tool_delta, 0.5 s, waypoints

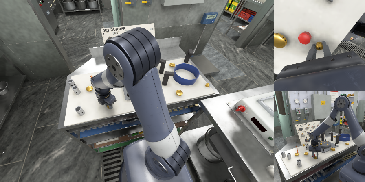R -175 620 365, -1 100 -1, 83 1 -55, 24. Base. Head -14 52. Camera 647, 0 79 61, 100 0 0

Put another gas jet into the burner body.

R517506438500500494476
